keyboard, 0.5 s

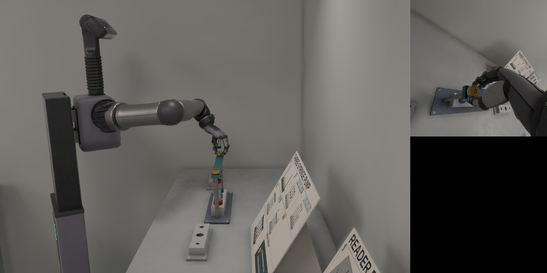R 43 417 1614, 0 100 0, 76 0 -64, 21, tips 12 22 104, 20 56 105, 5 55 105, -9 36 47. Base. Camera 604, -1 21 98, 100 4 0

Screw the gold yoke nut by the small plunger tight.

> z9 thumb -3 -17 3 index 1 10 2 middle 0 12 3
